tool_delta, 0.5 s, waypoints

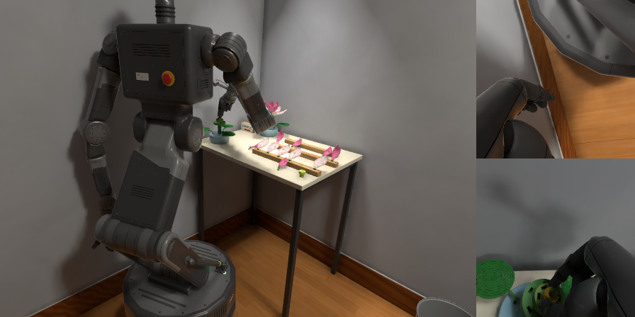R -87 350 1511, -26 96 -3, -24 -4 97, 7, tips 15 32 124, 15 62 125, 7 45 63, -10 43 56, -22 42 51. L -565 841 1034, -34 73 -59, -24 -67 -70, 96, tips 15 12 123, 21 -106 124, 4 -106 125, -13 -107 122, -28 -104 102. Base. Camera 1256, 1 36 93, 100 -3 0

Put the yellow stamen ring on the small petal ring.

R499500504500500500493t501505499i501494498m500500502r500499502l500499502 L500500500500500500500 B500500500
